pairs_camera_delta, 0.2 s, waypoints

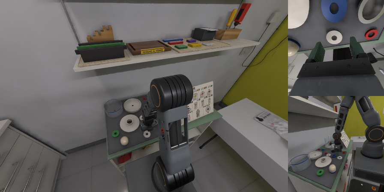R 27 250 722, 1 73 68, 95 -22 23, 73. Base. Camera 744, 0 -73 -68

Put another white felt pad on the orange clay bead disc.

position x=-5 y=+22 z=+7 rotation rx=-0.1 ry=-0.2 rz=+0.2 | base forward=+0 left=+0 turn_left=+0.0
